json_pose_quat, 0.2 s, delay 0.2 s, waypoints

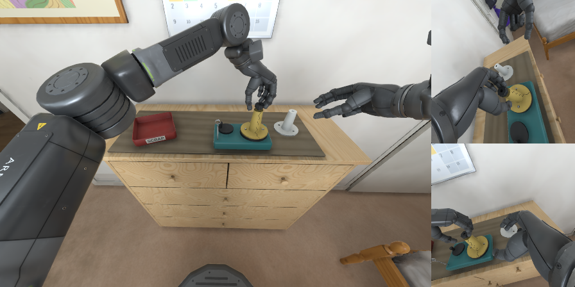R 492 -279 197, 36 67 -65, 88 -47 0, 56, tips 15 11 124, 24 82 125, 6 82 125, -10 40 66, -21 39 60. L 559 -129 169, 0 0 -100, -31 95 0, 39, tips 15 -21 125, 22 -74 125, 5 -78 126, -12 -74 122, -28 -75 109. Base. Camera 142 -3 398, 72 1 -69, 1 -100 -1
{"right": {"position": [0.492, -0.279, 0.197], "rotation": [0.216, -0.777, -0.469, -0.361], "gripper": 0.056, "thumb": [0.015, 0.011, 0.124], "index": [0.024, 0.082, 0.125], "middle": [0.006, 0.082, 0.125], "ring": [-0.010, 0.040, 0.066], "little": [-0.021, 0.039, 0.060]}, "left": {"position": [0.559, -0.129, 0.169], "rotation": [0.001, 0.154, -0.988, 0.001], "gripper": 0.039, "thumb": [0.015, -0.021, 0.125], "index": [0.022, -0.074, 0.125], "middle": [0.005, -0.078, 0.126], "ring": [-0.012, -0.074, 0.122], "little": [-0.028, -0.075, 0.109]}, "base": [0.000, 0.000, 0.000]}

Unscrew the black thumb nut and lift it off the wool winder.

{"right": {"position": [0.492, -0.277, 0.197], "rotation": [0.216, -0.777, -0.468, -0.362], "ring": [-0.010, 0.041, 0.066]}, "left": {"position": [0.569, -0.139, 0.169], "rotation": [0.000, 0.159, -0.987, -0.001], "gripper": 0.036, "thumb": [0.015, -0.022, 0.125], "index": [0.021, -0.071, 0.126], "middle": [0.004, -0.072, 0.125], "ring": [-0.012, -0.073, 0.122], "little": [-0.027, -0.075, 0.109]}, "base": [0.000, 0.000, 0.002]}
